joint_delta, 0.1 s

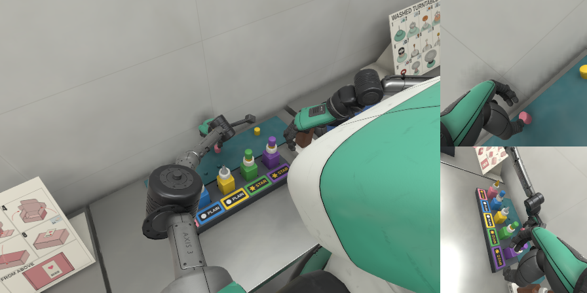R joints 112 89 -111 138 85 -51 5, 370 -204 215, 0 0 -100, 71 70 0, 41, tips 14 19 124, 24 75 125, 7 75 126, -10 41 66, -21 40 59. L joints 86 -4 -114 47 53 -42 71, 659 -72 66, 13 -1 -99, -98 14 -13, 34, tips 15 -22 124, 24 -72 125, 7 -72 125, -10 -40 66, -22 -39 60. Torso joints 285. Base. Camera 45 194 776, 61 -27 -74, -50 -86 -10

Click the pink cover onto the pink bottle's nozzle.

Rt500500500i500500500m500500500r500500500l500500499 L497498500496502499499499t500500500i500500500r500500500l501500499 B500500500
